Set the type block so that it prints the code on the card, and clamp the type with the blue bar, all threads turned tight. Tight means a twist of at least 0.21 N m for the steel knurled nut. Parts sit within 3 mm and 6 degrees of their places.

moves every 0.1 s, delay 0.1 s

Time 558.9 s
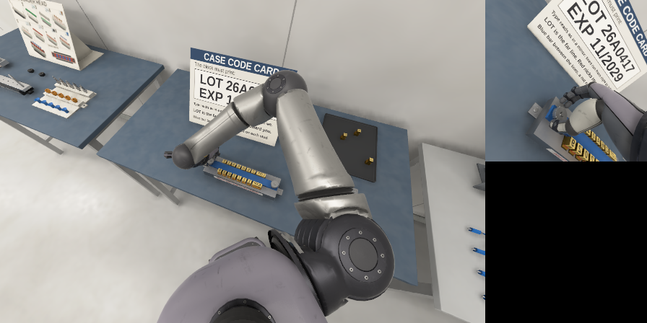C561 R467646335500600500544500590031t512516605i520559606m506560605r492534556e518560322 E476561

Ri500494500m500495500
Ri500494500m500495500
Ri500494500m500495500
Ri500493500m500495500
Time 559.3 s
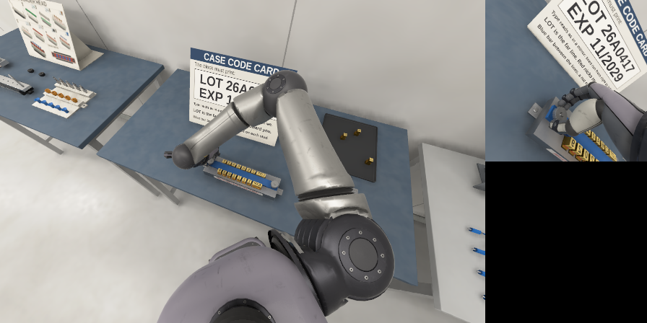C561 R467646335500600500544500590025t512515605i520551606m506553605r492534556e518560322 E476561

Ri500493500m500495500
Rt500504499i500498499m500499499
Rt502521495i498492496m499493496r500500498
Rt503535488i496486492m499486492
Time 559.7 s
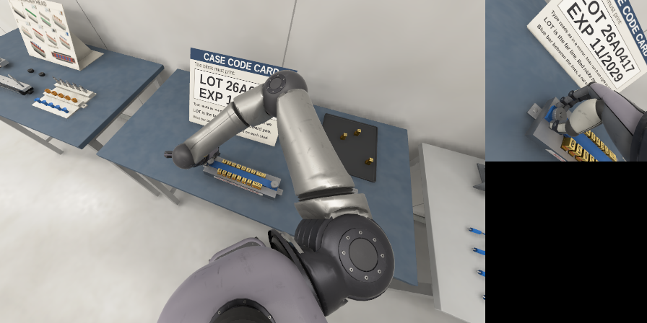C561 R467646335500600500544500590021t513516604i520548606m506551605r492534555e518560321 E476561

Rt505541482i496481490m499482490r500500497
Ri496480490
R501499498500505500500i497479490m499481490r500500498
R503499498500512500500r500500498e499508501
